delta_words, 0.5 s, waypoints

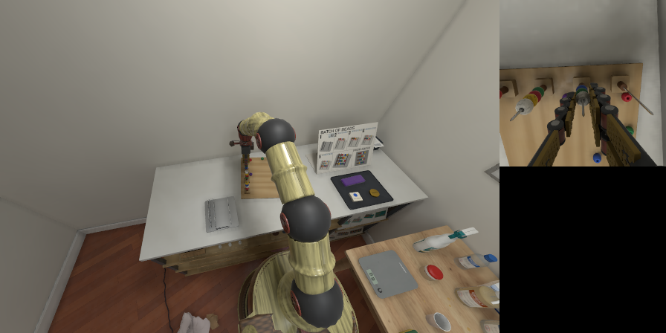R -21 823 704, 0 100 0, -3 0 100, 20. Base. Head -11 51. Camera 1746, 0 78 63, 100 0 0

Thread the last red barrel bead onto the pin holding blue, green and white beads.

R near 1 open 16 B500500500
